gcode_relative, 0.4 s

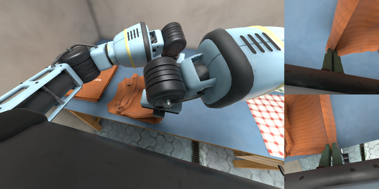R 378 -8 922, 25 -9 -97, 0 -100 9, 6. L 607 -17 921, 38 -9 -92, 0 99 -10, 2. Base. Head 14 54. Camera 199 18 1257, 56 14 -81, 25 -97 0

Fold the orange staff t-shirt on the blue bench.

T1 G91 G1 X3.7 Y6.4 Z43.9 A-3.7 B-0.1 C1.5 S6.9
T2 G91 G1 X2.7 Y13.9 Z44.5 A-3.5 B0.0 C1.7 S1.5
